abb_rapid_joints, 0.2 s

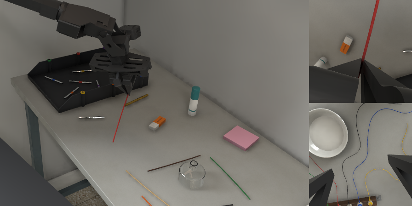R joints -45 5 101 0 77 -41, 314 -725 209, -4 4 -100, 8 100 4, 66. L joints 47 32 75 -18 58 78, 475 101 150, 38 -2 -92, -36 92 -17, 2. Camera -118 -470 665, 65 52 -55, 67 -73 9
T_ROB_R: MoveAbsJ [-45.2,4.5,101.3,0.2,77.4,-40.6], vmax, fine, tool0;
T_ROB_R: g_MoveTo 66.0;
T_ROB_L: MoveAbsJ [47.2,31.8,74.7,-18.0,58.3,78.1], vmax, fine, tool0;
T_ROB_L: g_MoveTo 1.5;

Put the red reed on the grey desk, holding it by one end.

T_ROB_L: MoveAbsJ [42.9,34.8,73.4,-8.9,62.1,75.2], vmax, fine, tool0;
T_ROB_L: g_MoveTo 0.0;
